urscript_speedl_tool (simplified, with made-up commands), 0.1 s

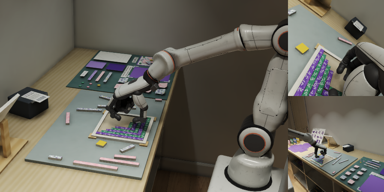R -24 732 1296, 1 100 0, -97 0 25, 26, tips 23 33 156, 24 99 156, 9 62 103, -14 58 90, -31 57 81. Base. Camera 782, 2 43 90, 100 -6 0

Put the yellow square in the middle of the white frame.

speedl(in_tool([0.208, 0.081, 0.009, 0.01, -0.01, 0.23]), a=5)
rq_move(206)
set_thumb([0.000, 0.000, 0.000])
set_index([0.000, 0.000, 0.000])
set_middle([0.000, 0.000, 0.000])
set_ring([0.000, 0.000, 0.000])
set_little([0.000, 0.000, 0.000])
set_base([0.000, 0.000, 0.00])
